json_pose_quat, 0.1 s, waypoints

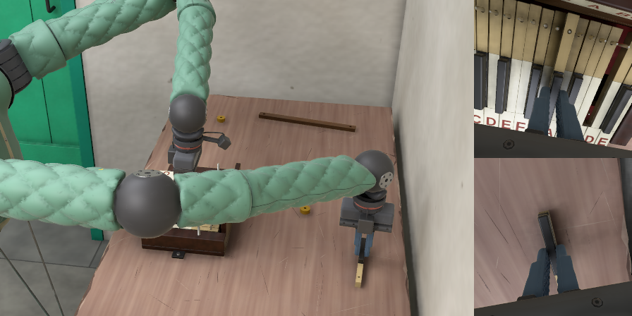R 1012 -46 31, 0 0 -100, 100 -9 0, 10. L 596 68 73, -3 0 -100, -1 -100 0, 10. Base. Camera 892 -1284 1024, -11 84 -53, 99 13 1
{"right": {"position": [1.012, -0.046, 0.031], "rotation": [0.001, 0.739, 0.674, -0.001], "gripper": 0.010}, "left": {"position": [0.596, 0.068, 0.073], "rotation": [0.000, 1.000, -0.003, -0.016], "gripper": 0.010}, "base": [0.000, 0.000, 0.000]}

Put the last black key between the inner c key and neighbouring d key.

{"right": {"position": [1.012, -0.046, 0.030], "rotation": [0.000, 0.738, 0.675, 0.001], "gripper": 0.000}, "left": {"position": [0.596, 0.068, 0.064], "rotation": [0.000, 1.000, -0.003, -0.005], "gripper": 0.000}}
